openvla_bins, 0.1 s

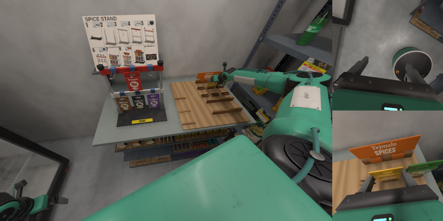R 397 -251 935, -10 -6 99, 99 -11 10, 75. L -521 442 496, 0 66 75, 90 -32 29, 110. Base. Head -26 49. Camera 1488, 0 -66 -75

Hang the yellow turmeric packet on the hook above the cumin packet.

128 124 120 128 128 128 168 128 128 128 128 128 128 255 128 128 128 128 128
